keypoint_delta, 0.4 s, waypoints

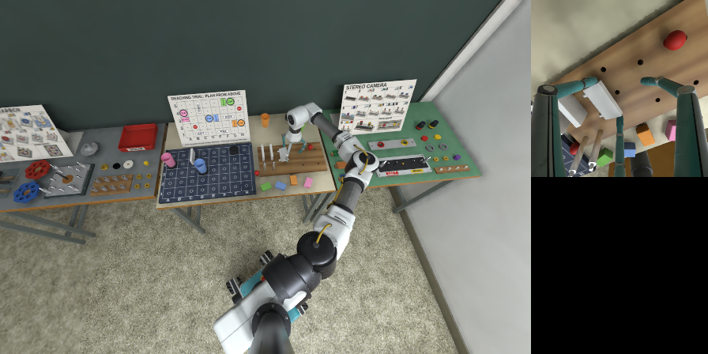R 141 983 672, 0 100 0, 60 0 -80, 95, tips 0 -55 200, 45 26 199, -47 28 199. Base. Head -36 62. Camera 1032, 0 89 46, 100 0 0

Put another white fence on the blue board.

R500465500508501488491501511t500502500i500500500m503496500 B500500500 E501500
